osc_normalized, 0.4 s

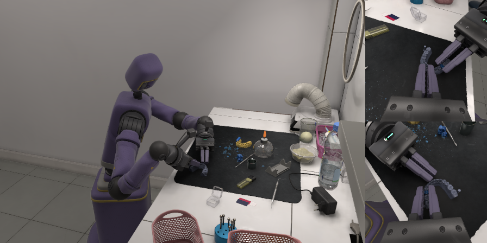R 338 -317 29, 68 46 -57, 56 -83 0, 9. L 375 -301 26, -10 -91 -40, -99 11 0, 4. Camera 271 -1286 643, 2 91 -42, 100 -4 -2

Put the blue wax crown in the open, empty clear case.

[0.001, 0.002, 0.049, 0.000, 0.000, 0.000, 0.80, 0.003, 0.001, -0.001, 0.000, 0.000, 0.000, 1.00]
